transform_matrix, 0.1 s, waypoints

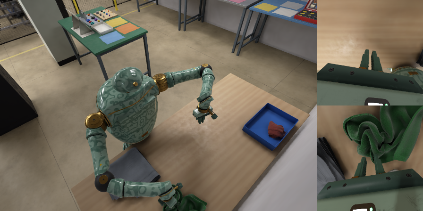R 564 -180 872, 0 -1 -100, 100 3 0, 23. L 408 281 1040, 0 1 -100, -31 -95 -1, 9. Base. Camera 766 -326 1975, -52 41 -75, 67 74 -6
right matrix: -0.033 0.999 0.001 0.564 0.999 0.033 -0.011 -0.180 -0.011 0.001 -1.000 0.872; gripper: 0.023
left matrix: 0.952 -0.307 -0.001 0.408 -0.307 -0.952 0.008 0.281 -0.003 -0.007 -1.000 1.040; gripper: 0.009
base: 0.000 0.000 0.000

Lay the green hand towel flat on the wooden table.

right matrix: -0.028 1.000 0.001 0.565 1.000 0.028 -0.010 -0.180 -0.010 0.001 -1.000 0.868
left matrix: 0.953 -0.304 0.000 0.408 -0.304 -0.953 0.005 0.282 -0.001 -0.005 -1.000 1.040
base: 0.000 0.001 -0.001
